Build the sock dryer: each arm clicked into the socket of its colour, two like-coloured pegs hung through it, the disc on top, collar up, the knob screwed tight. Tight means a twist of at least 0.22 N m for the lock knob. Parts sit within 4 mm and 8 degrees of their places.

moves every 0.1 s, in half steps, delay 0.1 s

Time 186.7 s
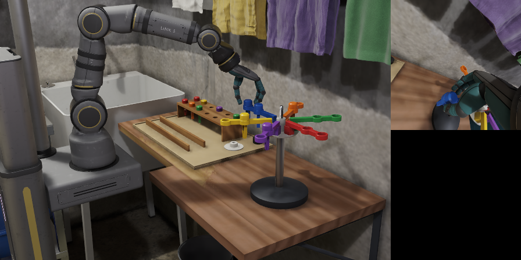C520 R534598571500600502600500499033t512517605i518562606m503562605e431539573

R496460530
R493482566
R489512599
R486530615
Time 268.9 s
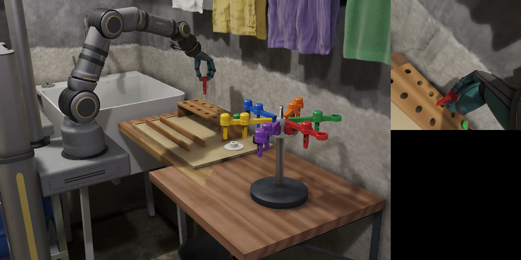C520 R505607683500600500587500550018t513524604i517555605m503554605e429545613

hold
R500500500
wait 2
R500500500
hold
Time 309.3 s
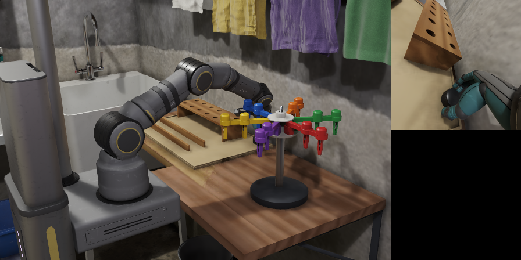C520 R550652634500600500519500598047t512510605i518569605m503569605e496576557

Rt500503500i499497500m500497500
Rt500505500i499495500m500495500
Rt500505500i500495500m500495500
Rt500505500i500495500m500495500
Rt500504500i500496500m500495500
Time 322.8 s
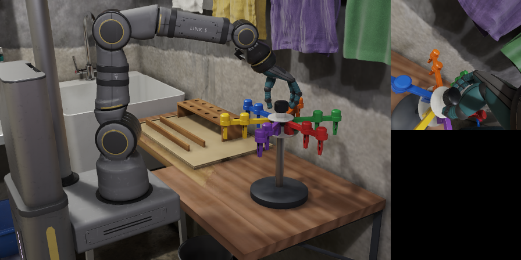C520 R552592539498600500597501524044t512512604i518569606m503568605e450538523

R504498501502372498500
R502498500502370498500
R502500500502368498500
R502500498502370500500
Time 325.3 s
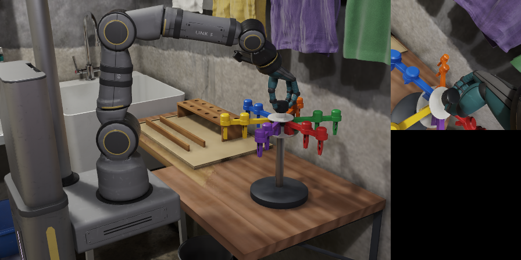C520 R553592539498600500593502536027t511519604i518559605m503558605e452538523

R500498502498620498500
R500498502498624498500
R502498502498626500500
R502498502498628500500
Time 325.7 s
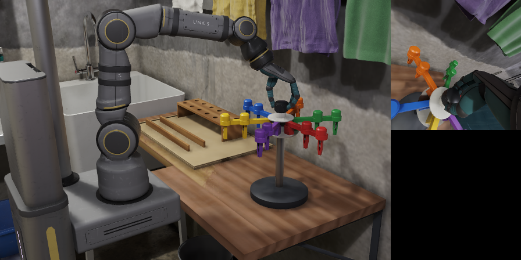C520 R553592539499600501594502465027t511519604i518559605m503558605e452538525

R502498502496630499500
R502498502496630499500e616536520
R500498502496602499500
R500498502498560500500
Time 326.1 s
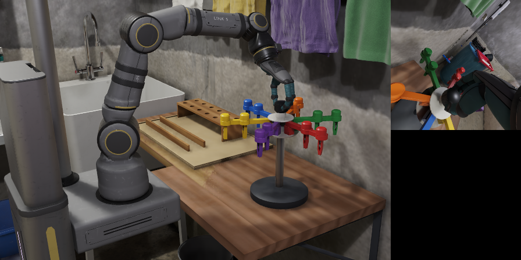C520 R553592539500600501541501409027t511519604i518559605m503558605e469541528

hold
hold
hold
R502498502500498502500t505526491i499478493
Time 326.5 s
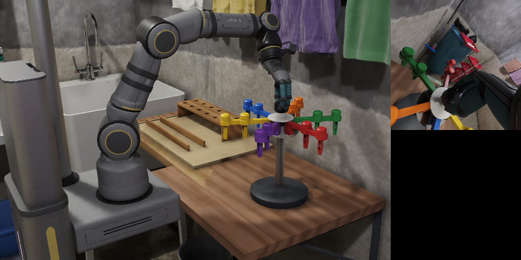C520 R553592539500600500517500401027t511519604i518559605m503558605e475544529

R502498500500488502500t502513497i500489498m500495499
R500498500500472502500t499500500i501500500m500500501
R500498500502436502500t500499500i500501500m500501500
R500498500502402500500t500499500i500501500m500502500
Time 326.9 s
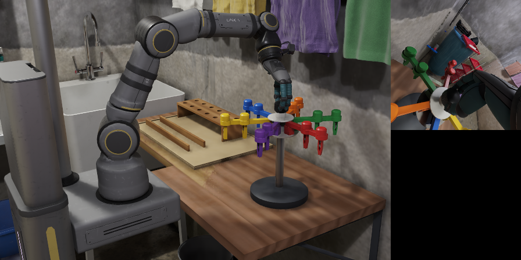C520 R553592539500600500523500403029t511518604i518560606m503558606e474543529

R500498500502380500500t500498499i499501499m500502499
R500498500500372500500t500497499i500503499m500503499
R502498500500372500500t500494500i500507499m501508499
R502498500502374498500t501495501i500506500
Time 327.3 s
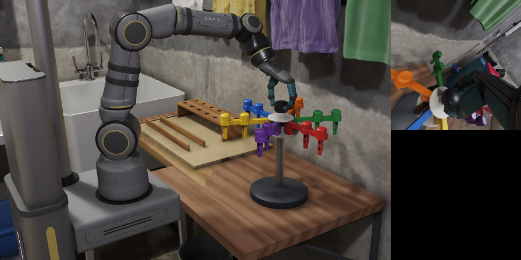C520 R552592539498600500578502437034t511516604i517564605m503561605e458538526

R502498498502378498500i500503500m500503500
R504496497503382496500t501500500i500499500
R504498497501382496500
R504498499500380498500
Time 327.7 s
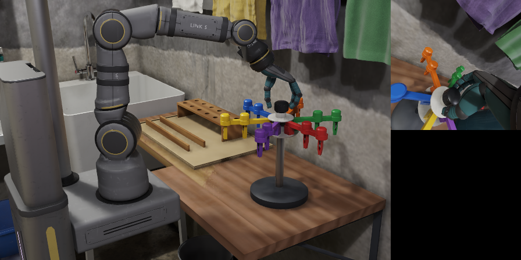C520 R552592539498600500600502507044t512511605i518568605m503567605e450538524

R504498499502374498500
R506498501502370498500
R506498501502368498500
R504500501502368498500
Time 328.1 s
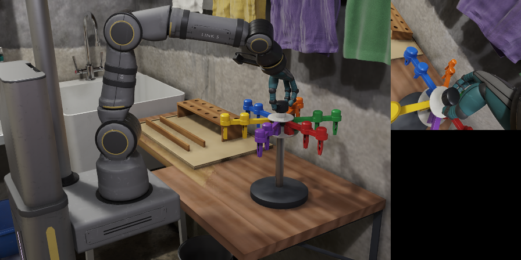C520 R552591539499600499568501573042t512512604i518567605m503567605e460539522

R502500500502368500500
R502502500502368500500
R500502498502394500500
R500502500502436502500
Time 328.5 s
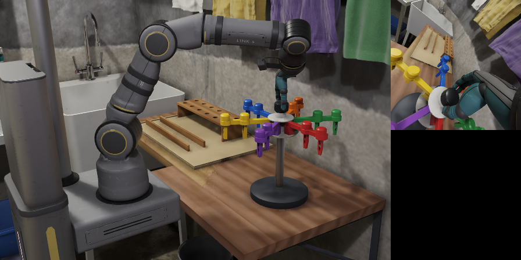C520 R553591539500600500494500600042t512512604i518567605m503567605e480546519

hold
hold
hold
hold
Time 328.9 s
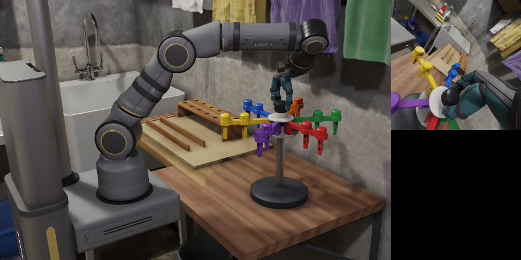C520 R553592539499600500467500594042t512512604i518567605m503567605e487551519

R500500500500504500500t500505500i500495500m500496500
R500500500500510500500
R500500500500518500500i500495500m500496500
R500500500500532500500t500504500i500496500m500496500
R500498502498564500500i500496500m500496500
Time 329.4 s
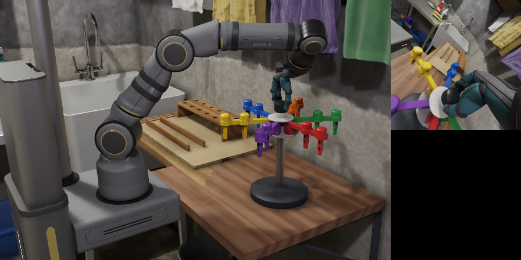C520 R553592539499600500472500596034t512516604i518562605m503563605e486550519

R500498502498596500500t501499500i500501500m500496500
R500498500498620500500m500496500
R500500498500628498500t501501500i499500500m500501500
R500500498500630498500t501512498i500492499m500497499
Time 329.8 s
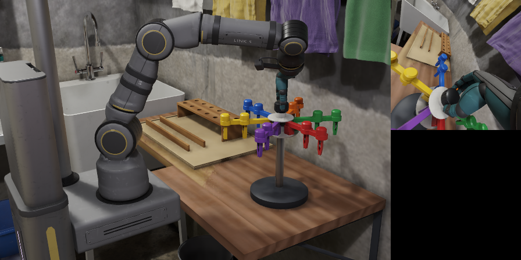C520 R553592539499600499522501598033t512515604i518562605m503559605e473543520

R500500498500628498500t502523495i500485497m501493498
R500498500498624500500t503529490i500481494m501490497
R500498500498620500500
R502498502498618498500t505528490i498480494m500489496
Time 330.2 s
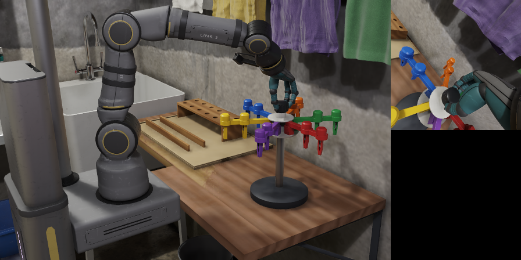C520 R553592539498600500584501553027t511520604i519560605m504559605e455538522

R502498502498618498500
R502498502498620500500
R502498500498624500500
R502498500496628497500
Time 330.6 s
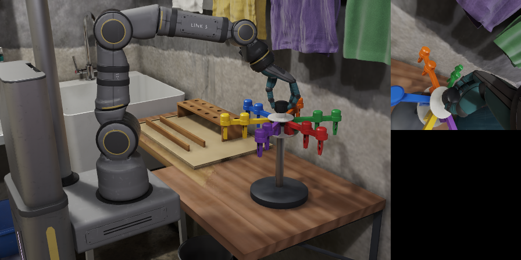C520 R552592539498600501599502484026t512521604i517560605m503558605e450538524

R502496500496632497500
R502496500496632499500
R502496498498632500500
R502496498496604499500e597536517
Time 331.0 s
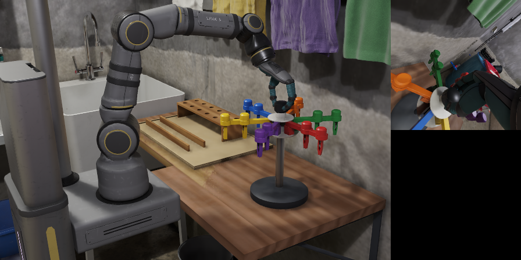C520 R552592539499600501559501419026t512520604i517560605m503558605e463540527

R502496498496560501500
R502496498498524502500
hold
hold
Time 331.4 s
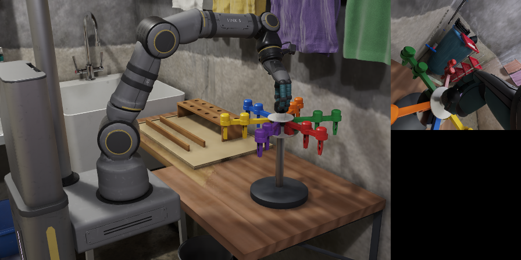C520 R553592539500600500517500401026t512520604i517560605m503558605e475544529

R500496498500498500500t504527490i500481494m501491497
R500496498500488500500t502513497i500491498m501495499
R500496498500472500500t500499500i499500500m500500499
R502498498500436500500i500501500m500501500
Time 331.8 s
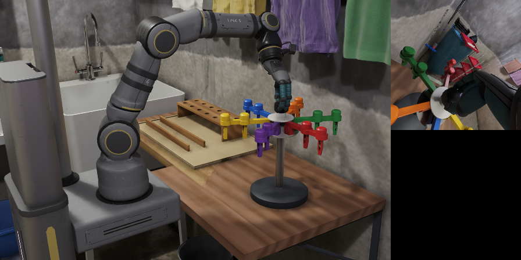C520 R552592539500600500518500402027t512520604i517560605m503558605e475544529

R502498498500402500500t499499500i500502500m500502500
R500498500500380500500t499499500i500502500m500502500
R500498500500372500500t499498500i500503500m500503500
R500500500502372500500t500493500i500506500m500508500
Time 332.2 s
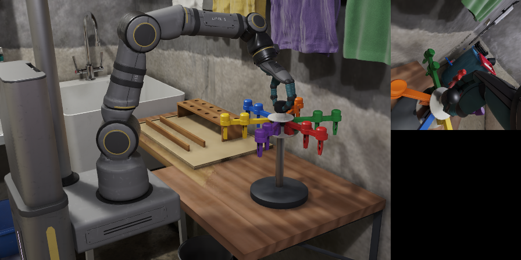C520 R553592539499600500564501423032t512517605i517562605m503560605e462539526

R502500500502374500500t500495500i501506500m501506500
R504498499502378498500t501497500i501503500m501503500
R504496499500382498500i501499500
R504496499500382498500i500498500
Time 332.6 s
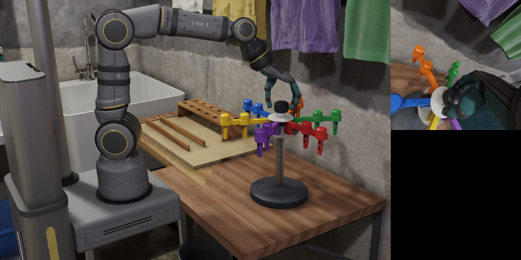C520 R552592539498600500599502489044t512512605i518568606m503567605e450538524

R504498499500380498500
R504500501502374498500t500501500
R504498501504370499500
R504498503504368499500
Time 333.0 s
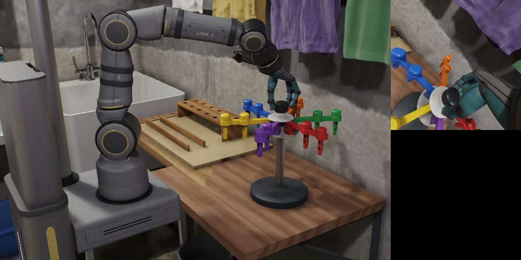C520 R552592539498600499581502558043t513512605i518566606m504566605e456538522

R504500501502368498500
R502502500502368500500
R500502500502368500500
R500500500502394500500
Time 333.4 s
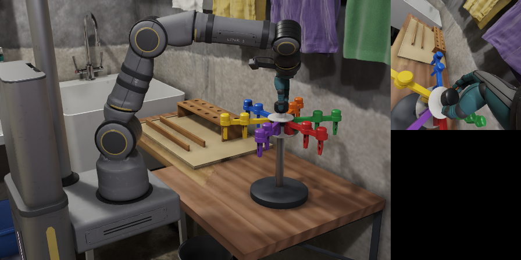C520 R553592539500600500515501599042t513512605i518566606m504566605e475543520

R500500500502436500500
hold
hold
hold
